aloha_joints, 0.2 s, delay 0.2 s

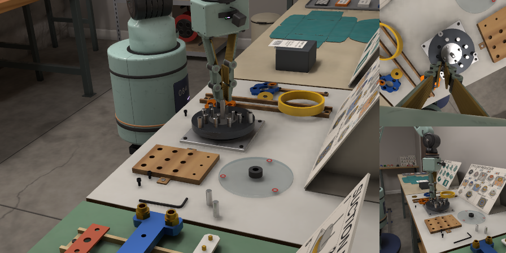R joints 46 26 117 0 36 -7, 479 -461 912, 0 0 -100, -63 -78 0, 10. Torso joints 11. Base. Camera 934 -1604 1413, -39 81 -43, 91 41 -6
[0.798, 0.458, 2.050, -0.001, 0.632, -0.118, 0.06, 0.011, 0.000, 0.000, 0.000]

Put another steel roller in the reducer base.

[0.799, 0.465, 2.051, -0.001, 0.624, -0.117, 0.00, 0.011, 0.000, 0.000, 0.000]
